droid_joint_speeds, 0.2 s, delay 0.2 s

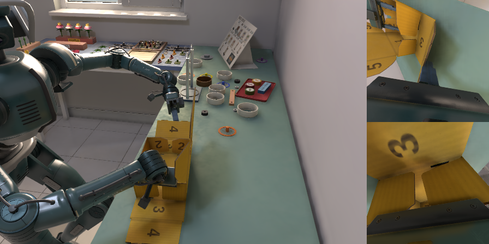R joints 67 31 -69 79 98 -74 -52, 522 -57 779, -6 57 -82, -100 -7 3, 70. L joints 61 69 -70 97 -60 48 -156, 506 246 805, 32 -71 -63, -12 63 -77, 0. Torso joints 253. Base. Camera 721 -722 1415, -16 84 -51, 98 19 0

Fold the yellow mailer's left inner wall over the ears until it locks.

[0.00, 0.00, 0.00, 0.00, 0.00, 0.00, 0.01, 0.36, 0.53, -0.25, -0.09, 0.47, -1.19, 0.35, 1.40, 0.86, 0.000, 0.000, 0.000, 0.00]
